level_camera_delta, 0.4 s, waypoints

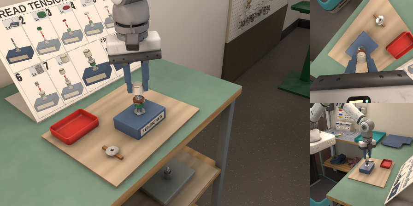R -54 338 557, 1 100 0, -98 1 -17, 26. Camera 457, -2 57 82, 100 4 0

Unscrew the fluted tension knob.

R500499499500466500494
